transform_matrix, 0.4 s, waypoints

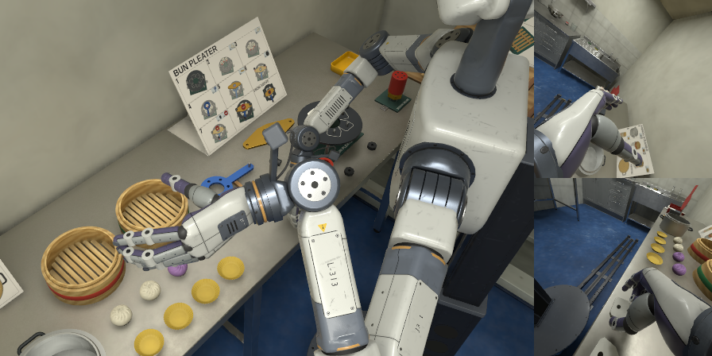R 333 -86 47, -33 8 -94, 23 97 0, 37, tips 15 11 124, 15 82 125, 6 44 74, -10 41 66, -22 39 60. L 438 474 666, 98 -4 -22, -3 -100 4, 96, tips 15 12 123, 21 -106 124, 4 -106 125, -13 -107 122, -28 -104 102. Base. Camera 158 839 1220, 20 -64 -74, -94 -35 4
right matrix: -0.914 0.234 -0.331 0.333 0.219 0.972 0.083 -0.086 0.341 0.004 -0.940 0.047; gripper: 0.037; thumb: 0.015 0.011 0.124; index: 0.015 0.082 0.125; middle: 0.006 0.044 0.074; ring: -0.010 0.041 0.066; little: -0.022 0.039 0.060
left matrix: 0.220 -0.028 0.975 0.438 0.034 -0.999 -0.036 0.474 0.975 0.041 -0.219 0.666; gripper: 0.096; thumb: 0.015 0.012 0.123; index: 0.021 -0.106 0.124; middle: 0.004 -0.106 0.125; ring: -0.013 -0.107 0.122; little: -0.028 -0.104 0.102
base: 0.000 0.000 0.000

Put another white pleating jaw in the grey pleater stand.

right matrix: -0.911 0.252 -0.327 0.336 0.238 0.968 0.082 -0.087 0.337 -0.003 -0.942 0.018; middle: 0.007 0.043 0.074; little: -0.021 0.039 0.060
left matrix: 0.220 -0.028 0.975 0.438 0.034 -0.999 -0.036 0.474 0.975 0.041 -0.219 0.667
